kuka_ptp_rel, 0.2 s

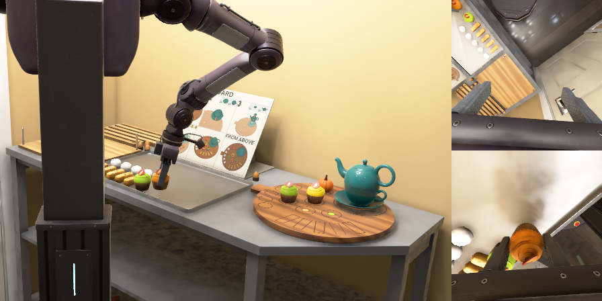R joints 28 65 -77 107 -43 -21 26, 298 -224 57, 1 24 -97, -100 5 0, 50. L joints 150 19 -138 83 -81 57 135, 513 189 591, 0 0 -100, 0 100 0, 110. Torso joints 909. Base. Camera -1384 -116 665, 94 -17 -29, -16 -99 5

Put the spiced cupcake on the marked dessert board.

R: PTP_REL {A1 -1.27, A2 8.04, A3 0.75, A4 4.32, A5 1.46, A6 3.50, A7 -1.59}
R: GRIP(48.3)
